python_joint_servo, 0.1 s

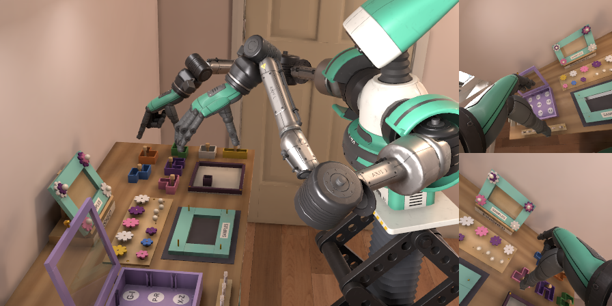R joints 76 67 -62 105 59 -72 47, 568 -308 997, 1 4 -100, 99 -16 1, 72, tips 15 -12 123, 15 106 124, 6 43 74, -10 40 66, -22 39 60. L joints 88 32 -52 113 57 -111 62, 479 75 1138, 0 0 -100, -100 0 0, 96, tips 15 12 123, 21 -106 124, 4 -106 125, -13 -107 122, -28 -104 102. Torso joints 251. Camera 616 1190 1617, -15 -90 -41, -99 15 2
right.servo_j([1.320, 1.162, -1.076, 1.830, 1.031, -1.264, 0.828])
right.gripper.move(0.072)
right.move_thumb(0.015, -0.012, 0.123)
right.move_index(0.015, 0.106, 0.124)
right.move_middle(0.006, 0.043, 0.074)
right.move_ring(-0.010, 0.040, 0.066)
right.move_little(-0.022, 0.039, 0.060)
left.servo_j([1.537, 0.551, -0.906, 1.980, 0.997, -1.945, 1.089])
left.gripper.move(0.096)
left.move_thumb(0.015, 0.012, 0.123)
left.move_index(0.021, -0.106, 0.124)
left.move_middle(0.004, -0.106, 0.125)
left.move_ring(-0.013, -0.107, 0.122)
left.move_little(-0.028, -0.104, 0.102)
torso.move(0.251)

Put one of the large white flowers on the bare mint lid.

right.servo_j([1.387, 1.129, -1.149, 1.824, 1.003, -1.266, 0.843])
right.move_middle(0.006, 0.043, 0.075)
right.move_little(-0.021, 0.039, 0.060)
